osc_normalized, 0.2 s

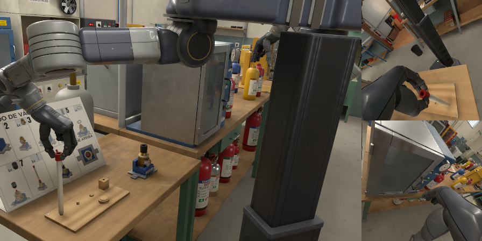R 499 -318 454, 0 0 -100, 100 0 0, 96, tips 15 -12 123, 21 106 124, 4 106 125, -13 107 122, -28 104 102. L 227 520 213, 0 0 -100, 34 94 0, 13, tips 15 -33 124, 23 -61 125, 6 -61 125, -10 -40 63, -21 -39 57. Base. Camera -598 495 596, 88 -36 -32, -36 -93 8

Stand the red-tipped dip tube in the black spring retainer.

[0.000, 0.000, 0.000, 0.000, 0.000, 0.000, -1.00, 0.000, 0.000, 0.000, 0.000, 0.000, 0.000, 0.000, 0.000, 0.000, 0.000, 0.000, 0.000, 0.000, 0.000, 0.000, 0.005, -0.009, 0.180, 0.000, 0.000, 0.000, 1.00, 0.000, 0.000, 0.000, 0.000, 0.000, 0.000, 0.000, 0.009, -0.002, 0.000, 0.000, -0.006, 0.000, 0.000, 0.000, 0.000, 0.000, 0.000]
